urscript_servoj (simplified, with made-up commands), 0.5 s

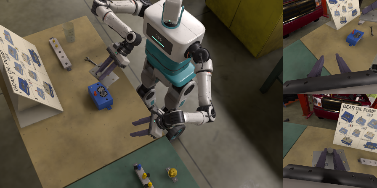R joints 115 11 -86 98 -113 99 92, 543 -10 1220, 74 -12 -66, -16 -99 -1, 24. L joints 60 49 -18 85 -95 95 -28, 582 309 1154, 45 -54 -71, -77 -64 0, 50. Torso joints 402. Base. Camera 1066 788 2564, -39 -37 -85, -75 65 6
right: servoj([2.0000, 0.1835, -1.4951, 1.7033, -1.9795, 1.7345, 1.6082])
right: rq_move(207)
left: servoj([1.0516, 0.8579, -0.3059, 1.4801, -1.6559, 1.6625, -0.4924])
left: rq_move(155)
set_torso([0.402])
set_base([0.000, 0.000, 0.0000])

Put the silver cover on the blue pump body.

right: servoj([1.8570, 0.0879, -1.6664, 1.6051, -2.0913, 1.7731, 1.8600])
right: rq_move(255)
left: servoj([1.0520, 0.8584, -0.3057, 1.4817, -1.6555, 1.6632, -0.4911])
